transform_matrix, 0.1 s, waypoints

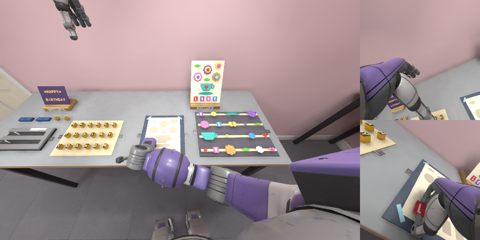R 376 88 -6, 0 0 -100, 98 -21 0, 19, tips 17 23 106, 17 68 107, 6 44 66, -10 42 59. L 552 182 491, 0 0 -100, -100 0 0, 96, tips 15 12 123, 21 -106 124, 4 -106 125, -13 -107 122. Base. Head -11 52. Camera 87 -15 595, 61 -12 -78, -20 -98 0
right matrix: 0.206 0.978 -0.003 0.376 0.978 -0.206 0.003 0.088 0.003 -0.003 -1.000 -0.006; gripper: 0.019; thumb: 0.017 0.023 0.106; index: 0.017 0.068 0.107; middle: 0.006 0.044 0.066; ring: -0.010 0.042 0.059
left matrix: -0.001 -1.000 0.001 0.552 -1.000 0.001 -0.003 0.182 0.003 -0.001 -1.000 0.491; gripper: 0.096; thumb: 0.015 0.012 0.123; index: 0.021 -0.106 0.124; middle: 0.004 -0.106 0.125; ring: -0.013 -0.107 0.122
base: 0.000 0.000 0.000
head: -0.198 0.899

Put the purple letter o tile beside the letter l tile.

right matrix: 0.192 0.981 0.002 0.375 0.981 -0.192 -0.001 0.088 -0.001 0.002 -1.000 -0.007; gripper: 0.027; thumb: 0.016 0.018 0.106; index: 0.016 0.073 0.107; middle: 0.006 0.043 0.067; ring: -0.010 0.041 0.059
left matrix: 0.000 -1.000 0.000 0.552 -1.000 0.000 -0.001 0.182 0.001 0.000 -1.000 0.492
head: -0.183 0.898
